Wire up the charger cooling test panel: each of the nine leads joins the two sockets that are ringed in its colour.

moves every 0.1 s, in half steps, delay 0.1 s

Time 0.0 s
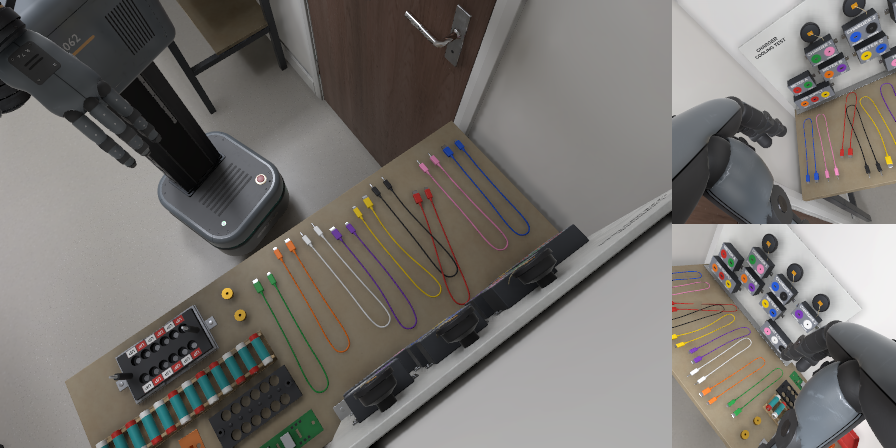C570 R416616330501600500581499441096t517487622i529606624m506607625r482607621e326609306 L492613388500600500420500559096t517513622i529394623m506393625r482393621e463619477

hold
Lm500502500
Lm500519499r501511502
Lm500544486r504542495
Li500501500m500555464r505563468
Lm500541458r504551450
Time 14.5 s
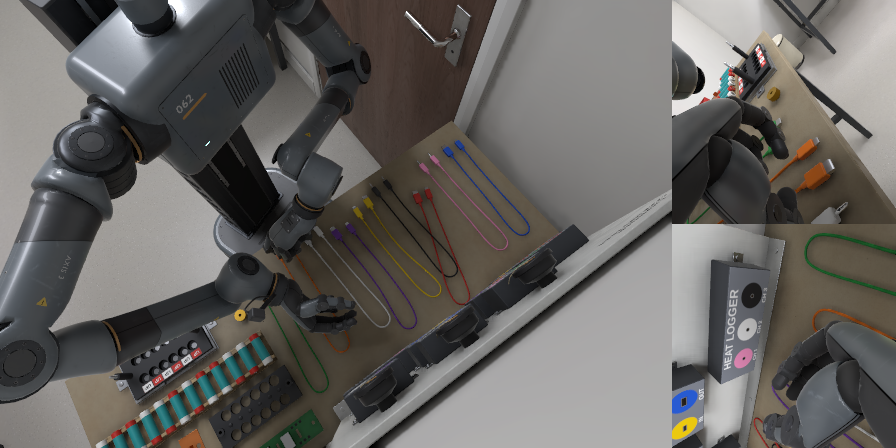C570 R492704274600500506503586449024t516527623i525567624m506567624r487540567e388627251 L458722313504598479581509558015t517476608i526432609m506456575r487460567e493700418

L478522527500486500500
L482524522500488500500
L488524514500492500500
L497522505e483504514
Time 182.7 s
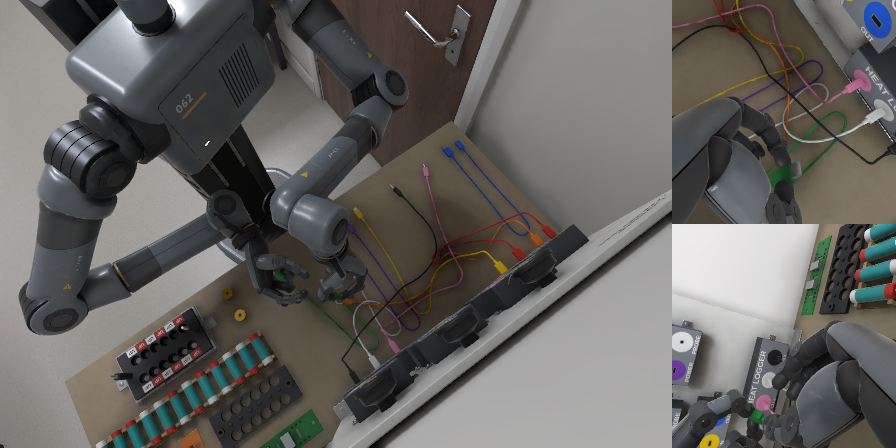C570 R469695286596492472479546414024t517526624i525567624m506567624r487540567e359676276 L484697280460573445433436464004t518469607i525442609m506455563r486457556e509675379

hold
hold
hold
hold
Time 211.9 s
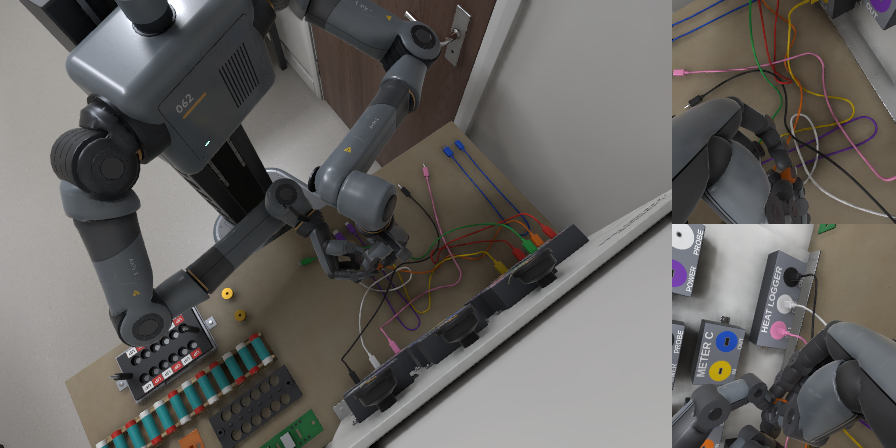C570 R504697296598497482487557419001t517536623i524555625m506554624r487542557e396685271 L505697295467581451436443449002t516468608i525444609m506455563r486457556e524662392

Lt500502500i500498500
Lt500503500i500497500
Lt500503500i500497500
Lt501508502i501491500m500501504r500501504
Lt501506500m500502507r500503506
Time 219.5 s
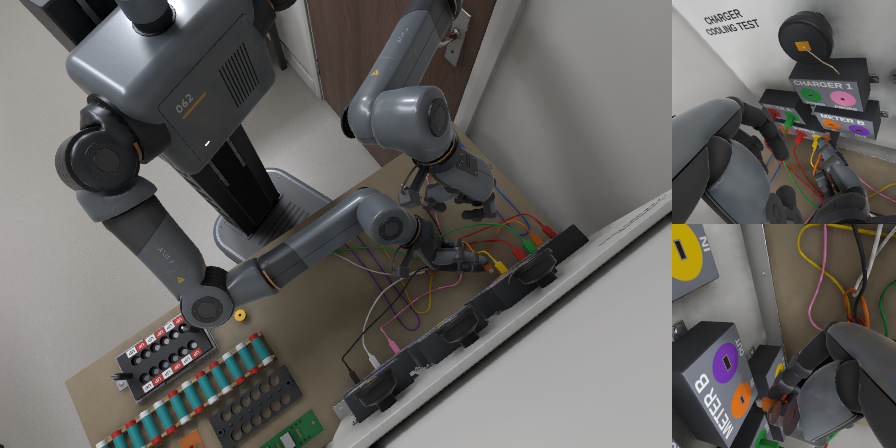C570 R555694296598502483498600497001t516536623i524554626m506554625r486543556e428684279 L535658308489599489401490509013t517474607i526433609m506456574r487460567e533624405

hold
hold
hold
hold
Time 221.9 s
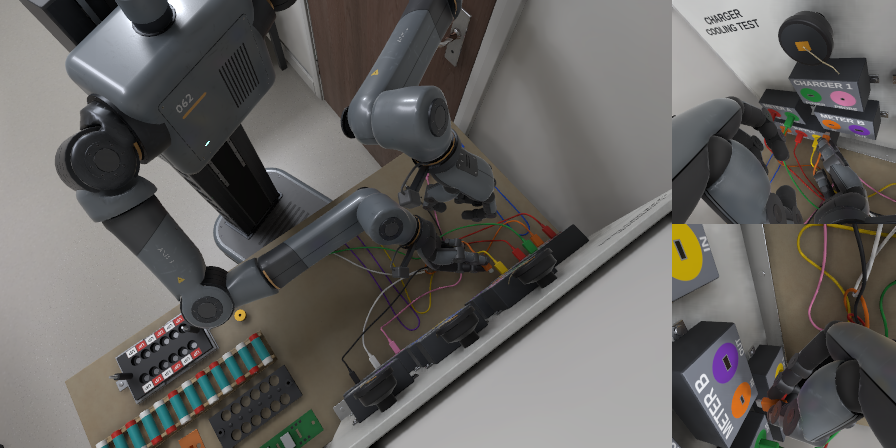C570 R555694296598502483498600497001t516536623i524554626m506554625r486543556e428684279 L535658308489599489401490509013t517474607i526433609m506456574r487460567e533624405

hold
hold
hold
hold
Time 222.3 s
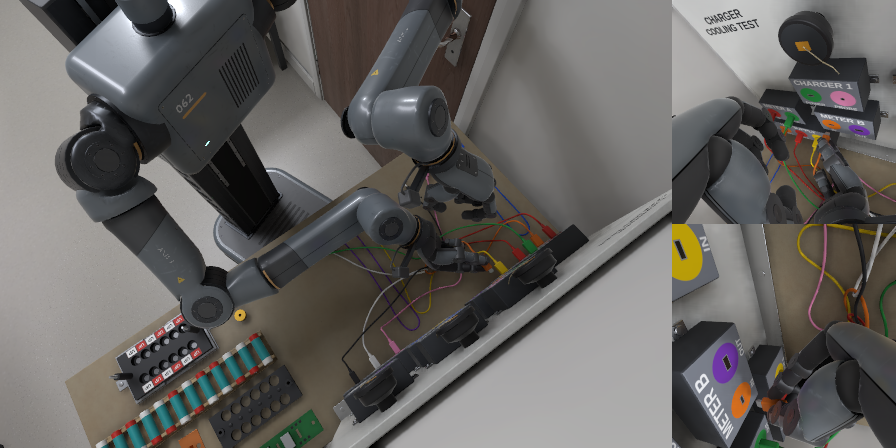C570 R555694296598502483498600497001t516536623i524554626m506554625r486543556e428684279 L535658308489599489401490509013t517474607i526433609m506456574r487460567e533624405

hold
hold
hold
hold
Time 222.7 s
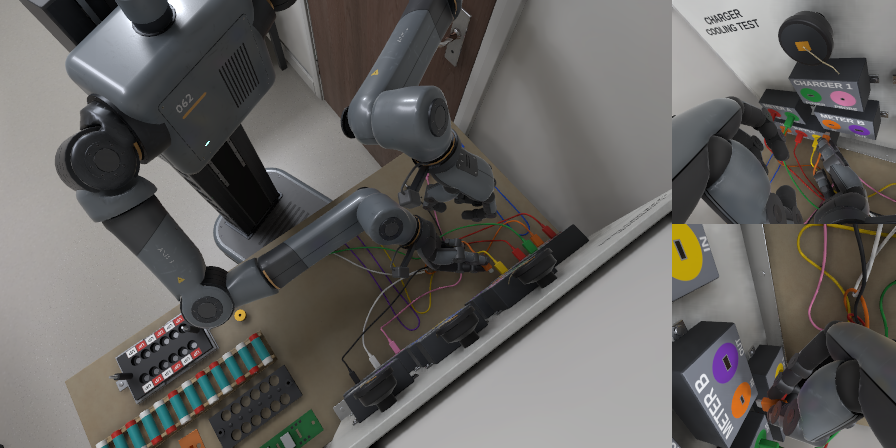C570 R555694296598502483498600497001t516536623i524554626m506554625r486543556e428684279 L535658308489599489401490509013t517474607i526433609m506456574r487460567e533624405

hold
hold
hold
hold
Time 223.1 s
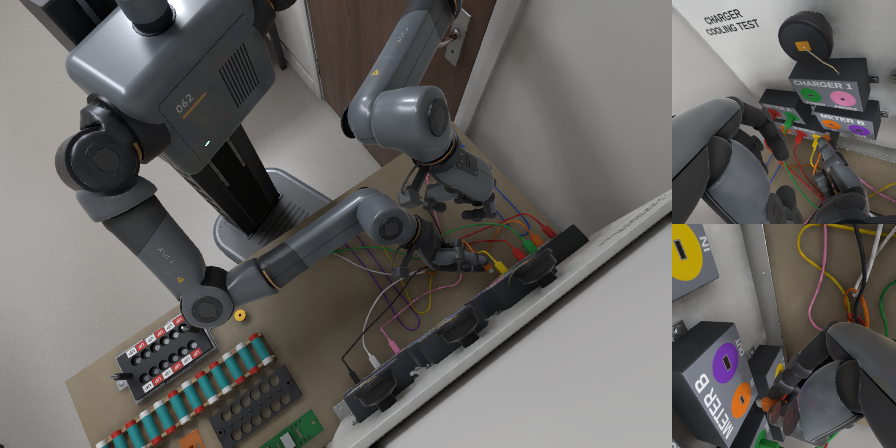C570 R555694296598502483498600497001t516536623i524554626m506554625r486543556e428684279 L535658308489599489401490509013t517474607i526433609m506456574r487460567e533624405

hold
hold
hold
R501498502e499520521
Re496540547
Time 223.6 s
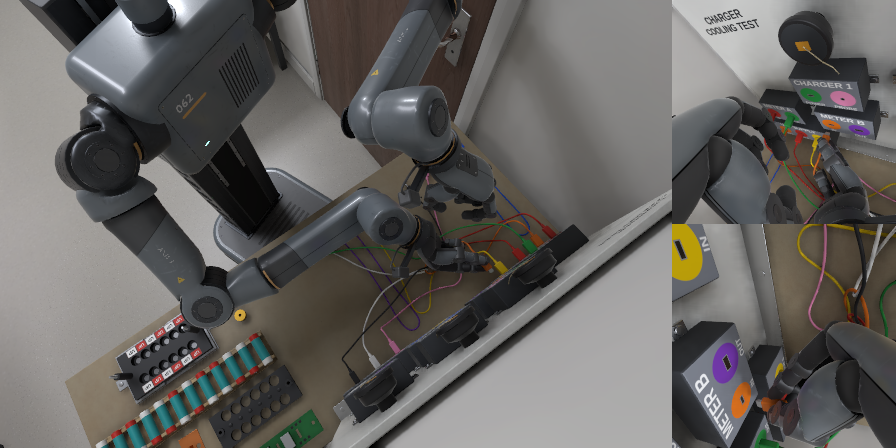C570 R555694296599502483498600497001t516536623i524554626m506554625r486543556e428684279 L535658308489599489401490509013t517474607i526433609m506456574r487460567e533624405

Re494546561
Re495542565
Re498538568
R500500497e500526548
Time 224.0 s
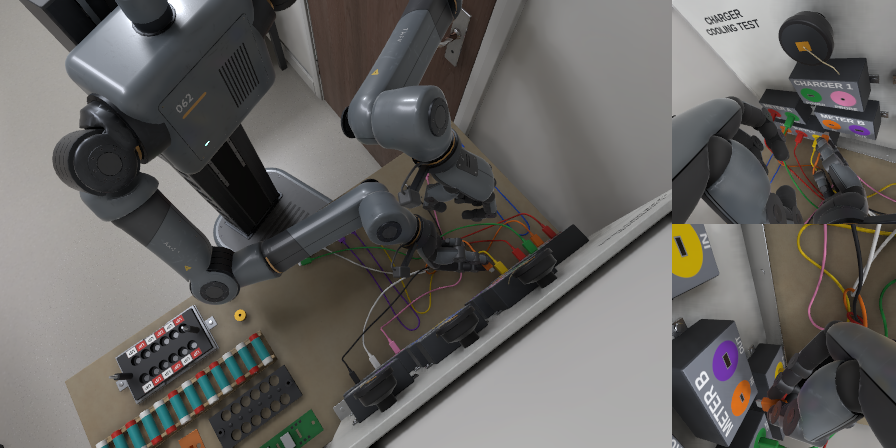C570 R555694296599502483498600497001t516536623i524554626m506554625r486543556e427693291 L535658308489599489401490509013t517474607i526433609m506456574r487460567e533624405

R503500495503502500500e504506515
R505498491506502501500e507492489
R507498489507500502500e509486480
R508498488e508484478
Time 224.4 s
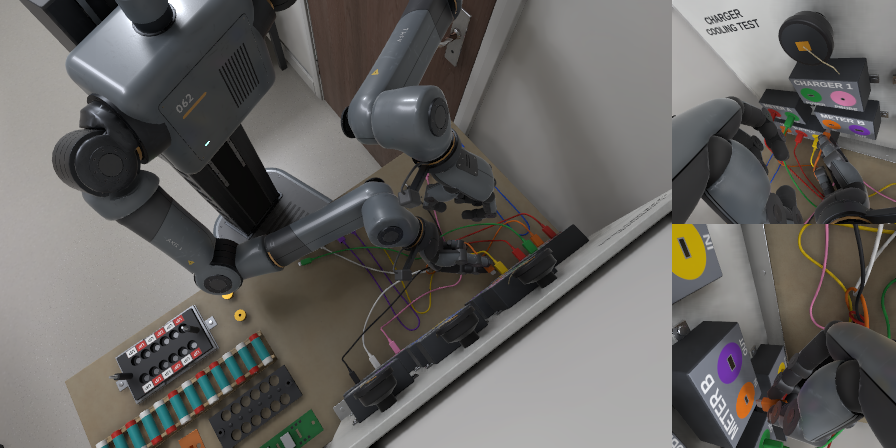C570 R556694295598503482497600500001t516536623i524554626m506554625r486543556e428695295 L535658308489599489401490509013t517474607i526433609m506456574r487460567e533624405

R508498488e507484479
R507498489498500504500e509486483
R504498489496500508500e513486487
R506494488492500512500
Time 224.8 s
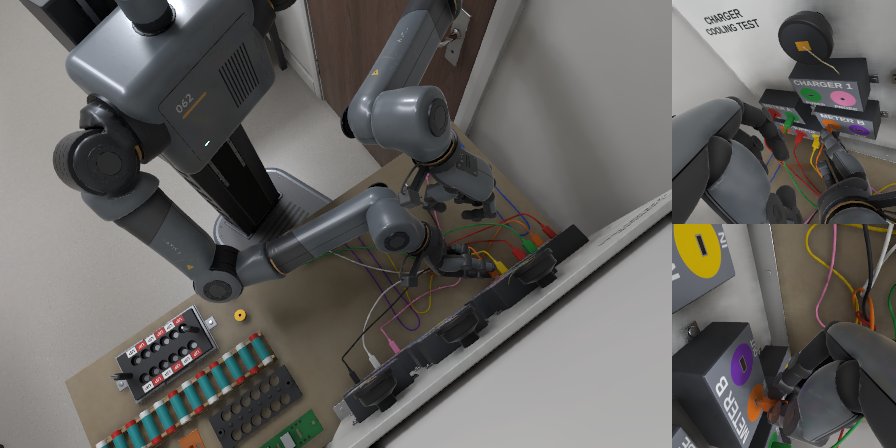C570 R557694293598506483494600500001t516536623i524554626m506554625r486543556e429692291 L535658308489599489401490509013t517474607i526433609m506456574r487460567e533624405

R507494487488502514500
R509494485488502514500
R509494485491502512500e522490505
R510496487495500507500e516496510
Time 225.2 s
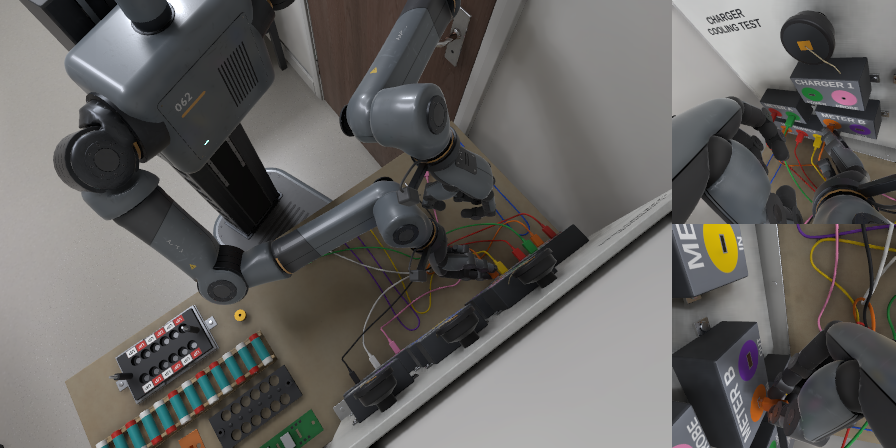C570 R557693292597514482484598493001t516536623i524554626m506554625r486543556e433689290 L535658308489599489401490509013t517474607i526433609m506456574r487460567e533624405

R509496488497500502500
hold
hold
R512498483504502492500t508545473i498472485m500477485
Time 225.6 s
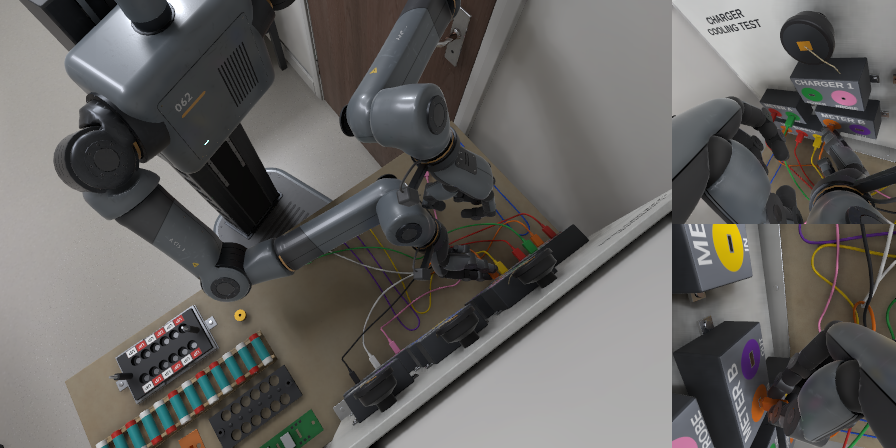C570 R557693292597517482482598492001t516537623i524554626m506554625r486543556e435688291 L535658308489599489401490509013t517474607i526433609m506456574r487460567e533624405

R514498476509502485500t509547470i498470484m500475484
R518494471507502487500
R521494468504502489500t510548469m500474483
R512494480
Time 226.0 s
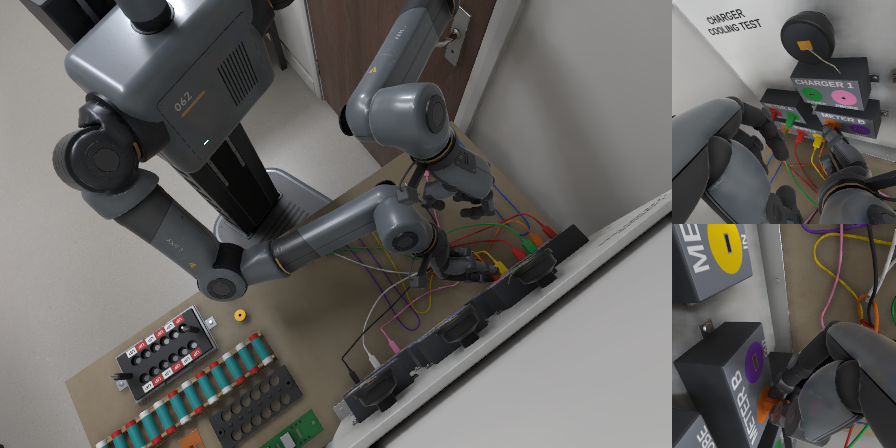C570 R558693291598511483488599497001t514537623i524554626m506554625r486543556e433690291 L534658309489599489401490509013t517474607i526433609m506456574r487460567e533624405

R507496489
R503500500499502498500i497469484
R498502507
R498500507
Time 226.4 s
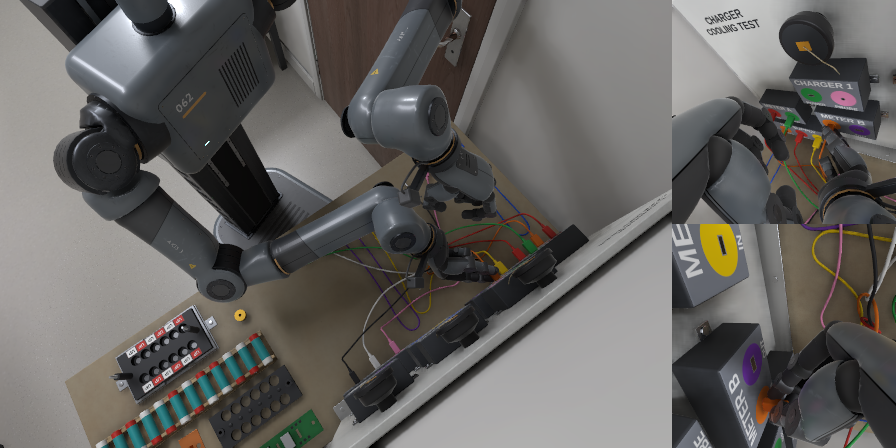C570 R558694291598509482490599498001t514537623i524554626m506554625r486543556e432690291 L535658308489599489401490509013t517474607i526433609m506456574r487460567e533624405

hold
R499498506
L500498503
R499498506
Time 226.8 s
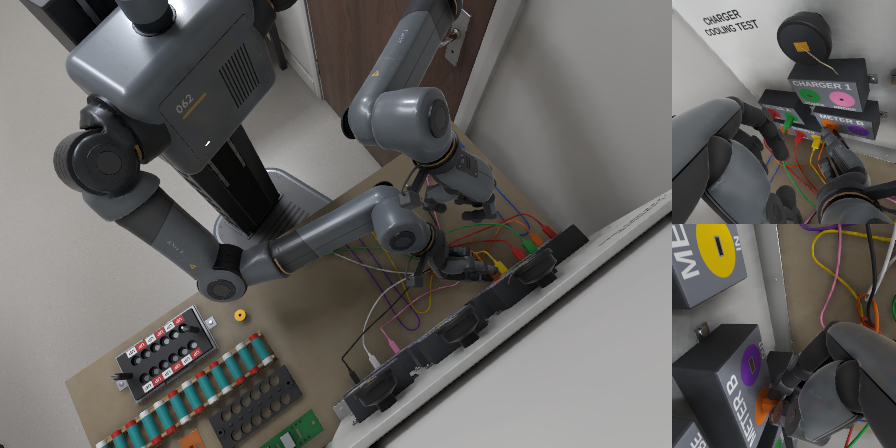C570 R558694291598509482490599497001t514537623i524554626m506554625r486543556e431691291 L535658308489599489401490509013t517474607i526433609m506456574r487460567e533624404

Re500488477
Re500472454
Re499460444
Re502454445
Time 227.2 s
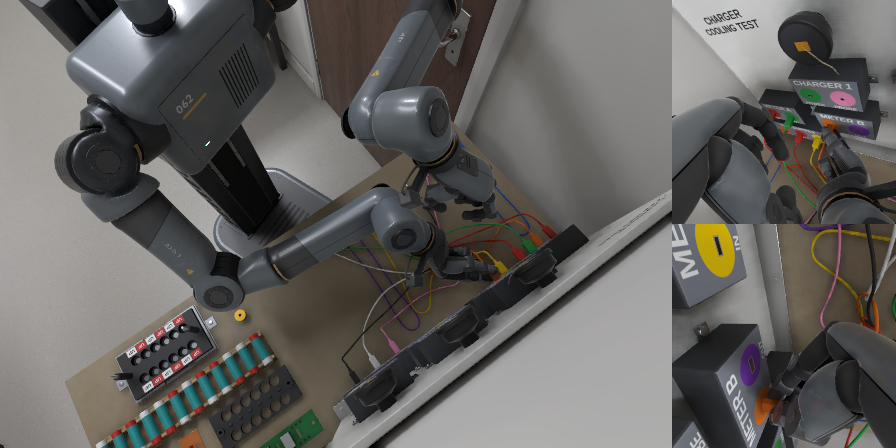C570 R558694291598509481490599497001t514537623i524554626m506554625r486543556e432688287 L535658308489599489401490509013t517474607i526433609m506456574r487460567e533624405

Re502460455
R498498504 L498500501
hold
hold
